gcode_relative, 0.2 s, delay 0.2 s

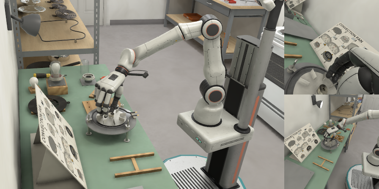R 639 -56 113, 25 16 -96, 83 48 30, 42, tips 18 31 177, 34 94 178, 9 94 178, -14 57 93, -30 55 85. Base. Camera 1146 1112 919, -44 -76 -48, -88 47 8

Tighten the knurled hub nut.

G91 G1 X-5.2 Y3.5 Z0.1 A-0.7 B1.8 C0.0 S24.1
M100 (thumb) 0.6 3.4 -0.7
